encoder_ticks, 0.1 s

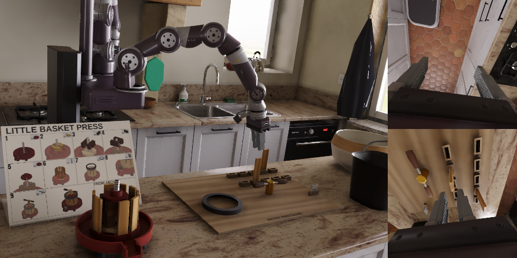R joints 30 56 10 77 12 27 -39, 526 -428 178, 21 -1 -98, 2 100 0, 22. L joints 60 -9 30 120 0 40 -60, 191 415 355, 0 0 -100, 0 100 0, 94. Torso joints 998. Base. Camera -498 -1582 623, 51 82 -26, 86 -50 10
2385,2682,2166,2923,2189,2353,1606,22,2733,1943,2384,3414,2048,2500,1363,94,998,0,0,2048

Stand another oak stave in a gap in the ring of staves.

2385,2727,2167,2887,2197,2348,1590,22,2733,1943,2384,3414,2048,2500,1363,94,997,0,0,2048
